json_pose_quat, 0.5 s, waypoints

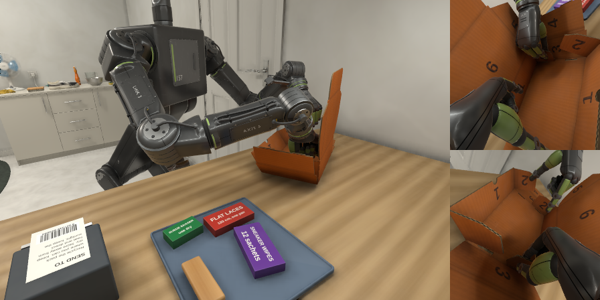R 518 -90 38, 7 1 -100, 10 100 1, 0, tips 16 39 123, 17 50 125, 6 45 62, -10 43 56, -22 42 51. L 490 96 86, 3 -1 -100, -66 75 -3, 71, tips 16 12 123, 15 -104 124, 6 -44 74, -10 -40 66, -22 -39 60. Base. Camera 610 -738 349, -42 83 -38, 90 44 -3
{"right": {"position": [0.518, -0.090, 0.038], "rotation": [0.033, 0.049, 0.998, 0.004], "gripper": 0.000, "thumb": [0.016, 0.039, 0.123], "index": [0.017, 0.050, 0.125], "middle": [0.006, 0.045, 0.062], "ring": [-0.010, 0.043, 0.056], "little": [-0.022, 0.042, 0.051]}, "left": {"position": [0.490, 0.096, 0.086], "rotation": [0.013, -0.355, 0.935, -0.013], "gripper": 0.071, "thumb": [0.016, 0.012, 0.123], "index": [0.015, -0.104, 0.124], "middle": [0.006, -0.044, 0.074], "ring": [-0.010, -0.040, 0.066], "little": [-0.022, -0.039, 0.060]}, "base": [0.000, 0.000, 0.000]}

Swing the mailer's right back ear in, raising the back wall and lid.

{"right": {"position": [0.518, -0.092, 0.031], "rotation": [0.027, 0.047, 0.999, 0.000], "thumb": [0.021, 0.070, 0.107], "index": [0.024, 0.018, 0.106], "middle": [0.006, 0.045, 0.063], "little": [-0.021, 0.042, 0.051]}, "left": {"position": [0.482, 0.113, 0.095], "rotation": [-0.099, -0.416, 0.892, -0.146], "index": [0.015, -0.106, 0.123], "middle": [0.006, -0.044, 0.075], "ring": [-0.010, -0.040, 0.067], "little": [-0.021, -0.039, 0.059]}}
